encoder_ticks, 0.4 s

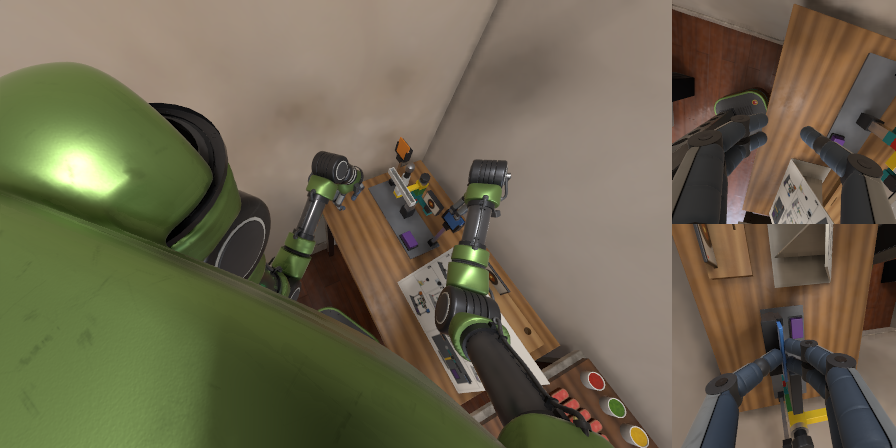R joints -18 29 77 -24 -84 -134, 642 -69 300, -12 7 -99, -85 50 14, 1, tips 0 -10 144, 12 8 147, -12 8 147. L joints 12 -5 120 19 -81 152, 466 264 295, -3 0 -100, 94 -33 -3, 35, tips 0 27 145, 12 -26 146, -12 -26 147. Torso joints 825. Base. Camera 84 37 1029, 35 25 -90, 58 -81 0
1842,2376,2921,1778,1094,529,1,0,-10,144,12,8,147,-12,8,147,2180,1989,3415,2268,1121,3779,35,0,27,145,12,-26,146,-12,-26,147,825,0,0,2048

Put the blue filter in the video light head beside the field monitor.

1842,2378,2931,1778,1082,524,31,0,-30,145,12,27,146,-12,28,146,2180,1989,3416,2268,1121,3779,35,0,26,145,12,-25,146,-12,-26,147,825,0,0,2048
